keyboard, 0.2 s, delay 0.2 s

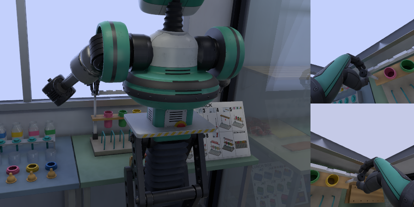R -3 434 1601, 2 100 1, -2 -1 100, 28, tips 14 26 124, 24 68 125, 6 69 125, -10 41 60, -22 41 55. L -286 436 1502, 2 100 0, 43 -1 -90, 27, tips 18 -25 124, 24 -68 125, 7 -68 124, -9 -40 59, -21 -40 54. Base. Camera 724, 2 31 95, 100 -6 0

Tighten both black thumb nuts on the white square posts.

R> q18 z8 ring 0 0 1 little 0 0 2 L> q18 z8 ring 0 0 1
